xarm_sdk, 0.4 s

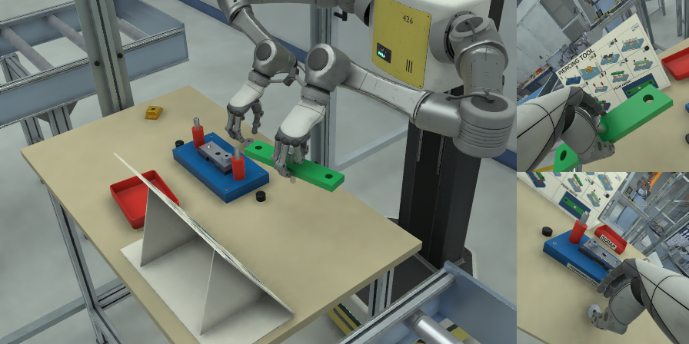R 535 -150 48, 0 0 -100, 100 9 0, 36, tips 14 24 134, 26 76 135, 7 77 135, -11 43 70. L 621 225 197, 0 1 -100, -94 -35 0, 41, tips 14 -21 134, 26 -79 135, 7 -79 135, -11 -47 60. Base. Camera 1211 1151 986, -38 -71 -59, -86 51 -5
right.set_servo_cartesian([534.9, -150.4, 48.3, -180.0, 0.0, 95.1])
right.set_gripper_position(297)
right.move_thumb(14.3, 24.2, 133.8)
right.move_index(25.8, 76.2, 135.4)
right.move_middle(6.7, 77.2, 135.5)
right.move_ring(-10.6, 43.3, 70.0)
left.set_servo_cartesian([621.5, 225.4, 197.1, -179.9, 0.3, -69.7])
left.set_gripper_position(339)
left.move_thumb(13.8, -21.1, 133.9)
left.move_index(26.3, -78.5, 135.1)
left.move_middle(7.1, -78.9, 135.3)
left.move_ring(-10.7, -47.1, 60.0)
base.move(0.0, 0.0, 0.0)

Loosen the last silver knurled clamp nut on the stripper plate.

right.set_servo_cartesian([591.5, -102.9, 83.0, -179.8, 0.0, 86.5])
right.set_gripper_position(296)
right.move_thumb(14.0, 23.7, 133.7)
right.move_index(25.8, 76.3, 135.3)
right.move_middle(6.6, 77.4, 134.8)
right.move_ring(-10.6, 43.4, 70.3)
left.set_servo_cartesian([622.0, 226.1, 198.7, -179.9, 0.2, -69.8])
left.set_gripper_position(217)
left.move_thumb(13.7, -64.1, 117.9)
left.move_index(23.6, -56.7, 128.4)
left.move_middle(5.5, -57.1, 127.3)
left.move_ring(-10.7, -46.4, 60.4)
